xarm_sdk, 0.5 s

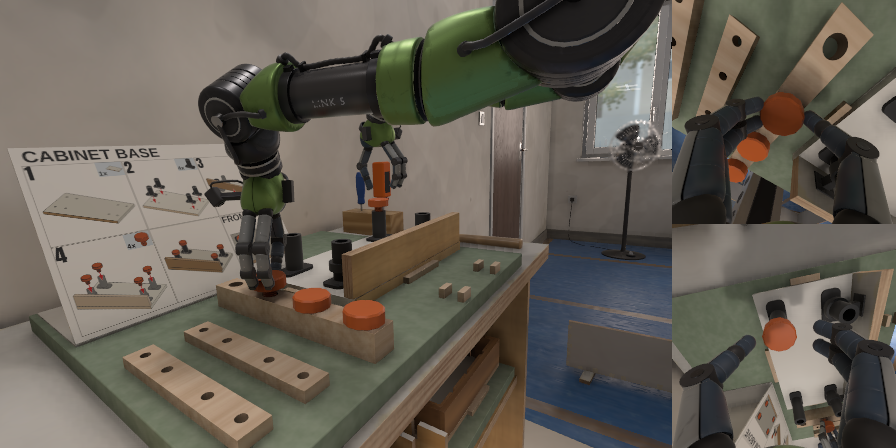R 660 -156 1003, -8 -2 -100, -99 9 8, 63, tips 0 -41 146, 12 40 146, -12 40 146. L 578 281 914, -7 12 -99, 50 -86 -14, 42, tips 0 29 145, 12 -30 146, -12 -30 146. Base. Camera 168 610 1077, 63 -75 -18, -77 -64 -6
right.set_servo_cartesian([660.0, -155.7, 1003.5, 175.3, -1.4, -95.4])
right.set_gripper_position(427)
right.move_thumb(0.0, -40.6, 145.5)
right.move_index(11.5, 39.7, 146.3)
right.move_middle(-11.5, 39.8, 146.3)
left.set_servo_cartesian([578.4, 280.5, 914.0, -172.0, 0.0, 30.2])
left.set_gripper_position(280)
left.move_thumb(0.0, 28.6, 144.6)
left.move_index(11.5, -29.8, 146.2)
left.move_middle(-11.5, -30.3, 146.3)
base.move(0.0, 0.0, 0.0)

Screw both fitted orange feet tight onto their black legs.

right.set_servo_cartesian([667.9, -142.5, 996.0, 172.0, 0.0, -92.6])
right.set_gripper_position(426)
right.move_thumb(0.0, -41.1, 145.2)
right.move_index(11.5, 39.9, 146.1)
right.move_middle(-11.5, 40.1, 146.2)
left.set_servo_cartesian([602.2, 244.1, 989.9, -172.3, 0.1, 41.8])
left.set_gripper_position(180)
left.move_thumb(0.0, 13.9, 140.1)
left.move_index(11.5, -16.9, 143.2)
left.move_middle(-11.5, -16.3, 143.3)
base.move(0.0, -0.1, 0.0)
